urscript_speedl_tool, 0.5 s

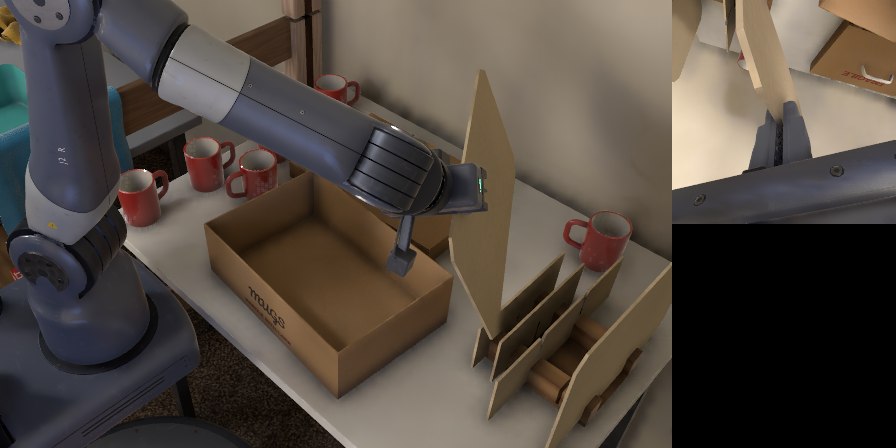R 153 578 661, 46 70 55, -89 36 28, 3. Base. Camera 914, 0 68 74, 100 0 0

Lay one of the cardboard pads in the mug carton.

speedl(in_tool([0.009, 0.186, -0.006, 0.01, -0.43, -0.92]), a=5)
rq_move(255)
set_base([0.000, 0.000, 0.000])
